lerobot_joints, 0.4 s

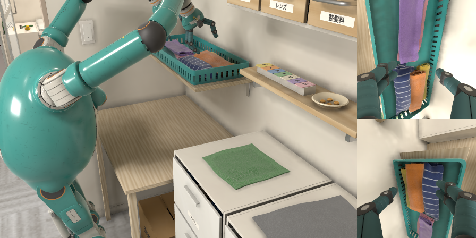R joints 120 50 -75 76 91 -84 -127, 596 -100 495, 53 6 -85, -85 1 -53, 80, tips 0 -49 146, 12 48 147, -12 48 147. L joints 138 62 -109 84 -72 68 46, 589 197 493, 54 -1 -84, 84 1 54, 80, tips 0 49 146, 12 -48 147, -12 -48 147. Torso joints 485. Base. Camera -68 -1414 868, 34 83 -43, 92 -39 -3
{"right_j1.pos": 119.5, "right_j2.pos": 50.0, "right_j3.pos": -75.4, "right_j4.pos": 76.1, "right_j5.pos": 90.8, "right_j6.pos": -84.2, "right_j7.pos": -126.7, "right_grip.pos": 64, "right_thumb_x.pos": 0.0, "right_thumb_y.pos": -49.3, "right_thumb_z.pos": 145.9, "right_index_x.pos": 11.5, "right_index_y.pos": 48.1, "right_index_z.pos": 147.1, "right_middle_x.pos": -11.5, "right_middle_y.pos": 48.1, "right_middle_z.pos": 147.1, "left_j1.pos": 137.9, "left_j2.pos": 61.8, "left_j3.pos": -109.5, "left_j4.pos": 83.6, "left_j5.pos": -72.3, "left_j6.pos": 67.8, "left_j7.pos": 45.6, "left_grip.pos": 63, "left_thumb_x.pos": 0.0, "left_thumb_y.pos": 49.1, "left_thumb_z.pos": 145.6, "left_index_x.pos": 11.5, "left_index_y.pos": -47.9, "left_index_z.pos": 147.0, "left_middle_x.pos": -11.5, "left_middle_y.pos": -47.8, "left_middle_z.pos": 146.7, "t1.pos": 485.0, "forward.pos": 0.0, "left.pos": 0.0, "turn_left.pos": 0.0}

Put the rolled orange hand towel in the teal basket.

{"right_j1.pos": 120.3, "right_j2.pos": 55.8, "right_j3.pos": -73.5, "right_j4.pos": 90.6, "right_j5.pos": 92.7, "right_j6.pos": -87.1, "right_j7.pos": -117.6, "right_grip.pos": 76, "right_thumb_x.pos": 0.0, "right_thumb_y.pos": -55.8, "right_thumb_z.pos": 145.0, "right_index_x.pos": 11.5, "right_index_y.pos": 54.7, "right_index_z.pos": 146.2, "right_middle_x.pos": -11.5, "right_middle_y.pos": 54.8, "right_middle_z.pos": 146.2, "left_j1.pos": 143.5, "left_j2.pos": 67.9, "left_j3.pos": -111.2, "left_j4.pos": 95.9, "left_j5.pos": -72.2, "left_j6.pos": 69.2, "left_j7.pos": 51.4, "left_grip.pos": 76, "left_thumb_x.pos": 0.0, "left_thumb_y.pos": 54.9, "left_thumb_z.pos": 145.7, "left_index_x.pos": 11.5, "left_index_y.pos": -54.6, "left_index_z.pos": 147.1, "left_middle_x.pos": -11.5, "left_middle_y.pos": -54.7, "left_middle_z.pos": 146.8, "t1.pos": 485.1, "forward.pos": -0.2, "left.pos": -0.1, "turn_left.pos": 0.0}
